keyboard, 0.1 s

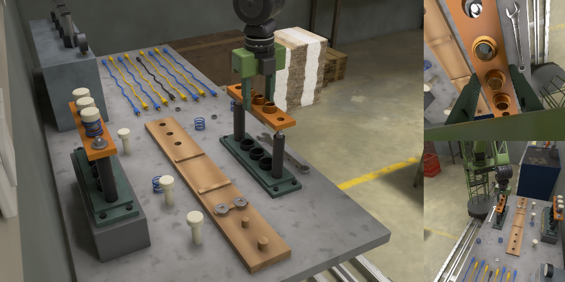R 91 434 841, 0 100 0, 91 0 42, 49. Base. Camera 600, -2 53 85, 100 4 0

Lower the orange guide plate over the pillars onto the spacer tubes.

> f6 x9
